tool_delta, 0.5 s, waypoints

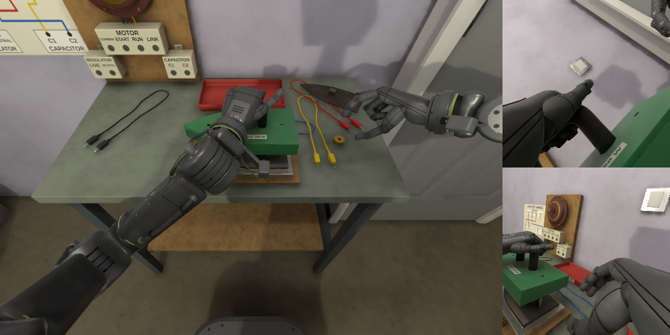R 196 303 339, -63 77 7, -32 -34 89, 38, tips 13 15 104, 20 64 105, 5 65 105, -8 34 56, -18 32 50. L 11 315 405, 21 62 76, -26 78 -57, 0, tips 56 -80 66, 18 -41 63, 4 -39 60, -10 -37 57, -24 -38 54. Base. Head 0 52. Camera 453, 0 79 61, 100 0 0

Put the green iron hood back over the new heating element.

R500500500500500500501t500500500i500500500m500500500l500500500 L504511508500500500500t498499500i500500496m500499496r500499497l500499499 B500500500 E499499
